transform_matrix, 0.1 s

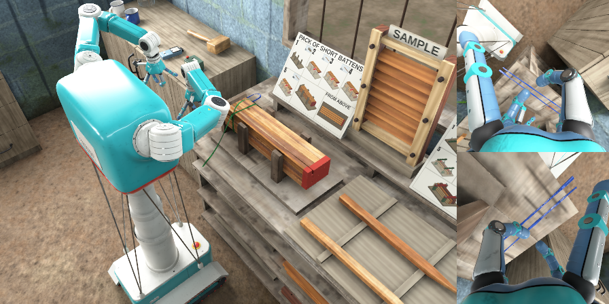R 397 122 919, 0 0 -100, 1 100 0, 18, tips 0 -16 111, 96 0 108, 0 16 111, -95 0 109. L 323 295 1009, 1 0 -100, 3 100 0, 18, tips 0 16 111, 93 0 112, 0 -16 111, -91 0 113. Base. Camera -325 -1128 2093, 40 58 -71, 78 -62 -6
right matrix: -1.000 0.009 0.001 0.397 0.009 1.000 -0.002 0.122 -0.001 -0.002 -1.000 0.919; gripper: 0.018; thumb: 0.000 -0.016 0.111; index: 0.096 0.000 0.108; middle: 0.000 0.016 0.111; ring: -0.095 0.000 0.109
left matrix: -1.000 0.027 0.010 0.323 0.027 1.000 -0.003 0.295 -0.010 -0.003 -1.000 1.009; gripper: 0.018; thumb: 0.000 0.016 0.111; index: 0.093 0.000 0.112; middle: 0.000 -0.016 0.111; ring: -0.091 0.000 0.113
base: 0.000 0.000 0.000

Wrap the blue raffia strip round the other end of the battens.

right matrix: -1.000 0.009 0.002 0.397 0.009 1.000 -0.002 0.122 -0.002 -0.002 -1.000 0.898; thumb: 0.000 -0.015 0.111; index: 0.096 0.000 0.109; middle: 0.000 0.017 0.111; ring: -0.096 0.000 0.109
left matrix: -1.000 0.026 0.011 0.324 0.026 1.000 -0.004 0.295 -0.011 -0.003 -1.000 0.989; thumb: 0.000 0.016 0.112; index: 0.096 0.000 0.108; middle: 0.000 -0.016 0.112; ring: -0.094 0.000 0.110
